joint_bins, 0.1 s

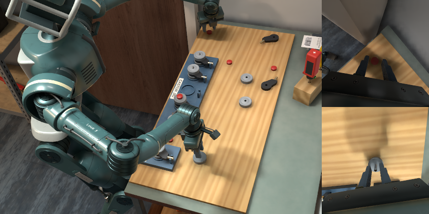R joints 85 39 -105 96 -102 70 -109, 490 -181 63, 11 -2 -99, -18 -98 0, 24. L joints 73 52 -90 56 71 -81 117, 511 525 43, -11 30 -95, 94 33 0, 37. Torso joints 365. Base. Camera 598 -1096 1390, -15 64 -75, 99 9 -12

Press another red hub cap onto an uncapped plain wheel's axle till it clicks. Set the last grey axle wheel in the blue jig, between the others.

127 128 128 127 127 127 128 55 127 127 128 126 128 129 127 85 128 128 128 128
